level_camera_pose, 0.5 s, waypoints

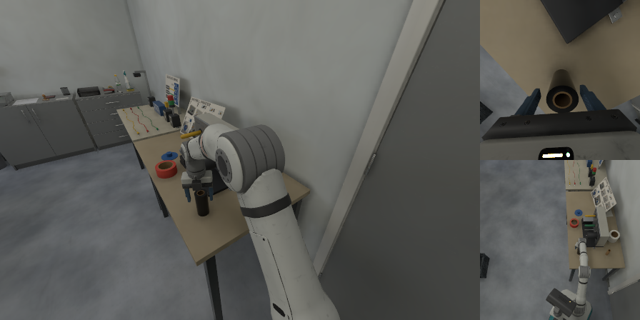R -163 533 558, -1 100 0, 99 1 11, 78. Base. Head -5 32. Camera 618, 0 53 85, 100 0 0
R459633390499600500599501511078 B500500500 E500500

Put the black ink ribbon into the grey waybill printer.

R459633390499600500599501511046
